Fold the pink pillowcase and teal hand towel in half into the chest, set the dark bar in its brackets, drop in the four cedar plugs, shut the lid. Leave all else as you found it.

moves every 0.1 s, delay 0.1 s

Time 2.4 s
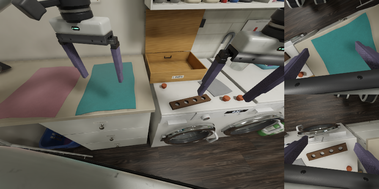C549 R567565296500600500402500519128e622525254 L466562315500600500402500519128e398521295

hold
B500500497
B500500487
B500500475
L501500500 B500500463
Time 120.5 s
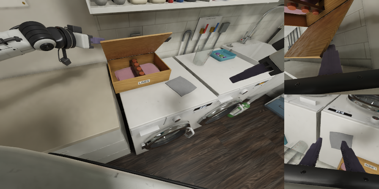C549 R595563319509586549410529466052e631514224 L451556383538536585409498541000e373536271

L512536480492499503500e502499503
L512537483492499504500e504499507
L512537486493499504500
L510538489492499504500
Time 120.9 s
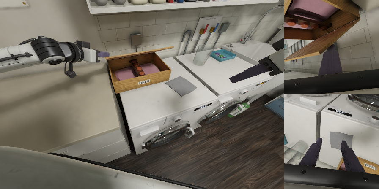C549 R595563319509586549410529466052e632514224 L455570374534546582408498539000e374537272

L506534492493499503500
L504531494494499503500
L503528496495499503500
L502523497496499502500
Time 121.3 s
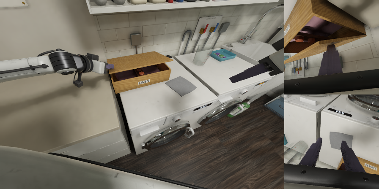C549 R595563319509586549410529466052e632514224 L459585369530556578408497538000e376539276

L502519498496500501500
L501515499497500501500
L500512500498499501500
L500510500498499501500
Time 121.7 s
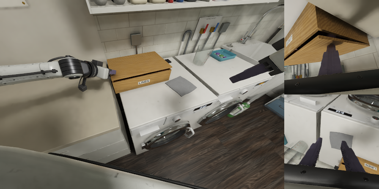C549 R595563319509586549410529466052e631514224 L459594369528560575407497538000e378540279

L501508500499500501500
L500505500
hold
L499505500
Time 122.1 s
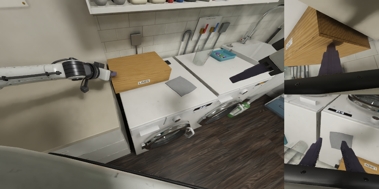C549 R595563319509586549410529466052e631514224 L460596369527561574407496537000e379541280

hold
hold
L500499500
L500492499498500501514
L500482498499500500510
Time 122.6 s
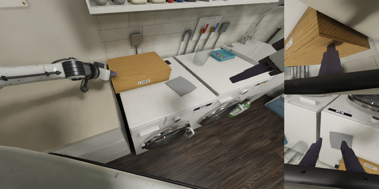C549 R595563319509586549410529466052e631514224 L460596369527562574407496537000e379541280

L498475494500500500530e496489494
L496468489
L494464484500500500540
L492462480499500500536
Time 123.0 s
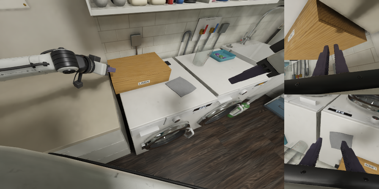C549 R595564319509587549410529466052e632514224 L458585365527562574407496537010e377538277

L492460478500500500540
L492464478500500500533
L493470481
L495479487
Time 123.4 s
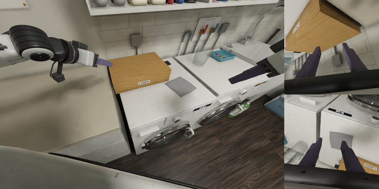C549 R595564319509586549410529466052e632515224 L455569355527562574407496537060e372535269

L497488492
L499494497
hold
L500500500
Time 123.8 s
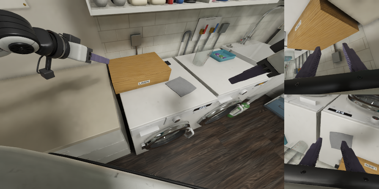C549 R595564319509586549410529466052e632515224 L454564352527562573407496537060e371535266

hold
hold
hold
hold
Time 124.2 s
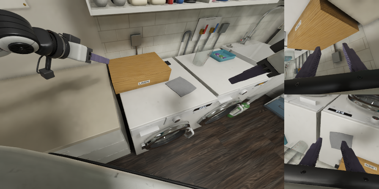C549 R595564319509586549410529466052e632515224 L454564352527562573407496537060e371535266

hold
hold
hold
hold
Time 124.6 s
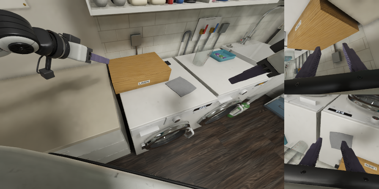C549 R595564319509586549410529466052e632515224 L454564352527562573407496537060e371535266

done
